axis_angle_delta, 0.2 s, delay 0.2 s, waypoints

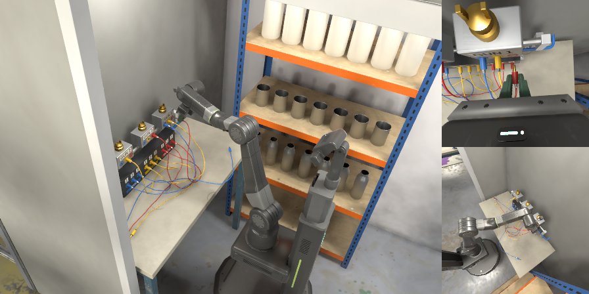R 653 -206 1028, 37 0 -93, 0 -100 0, 12. Base. Camera -249 1150 2256, 33 -68 -66, -88 -47 4

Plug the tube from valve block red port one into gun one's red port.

position: 0.9 0.0 -0.5; rotation: -0.33 -0.81 0.49 0.2; gripper: 0.0
base: 0.1 0.0 0.0
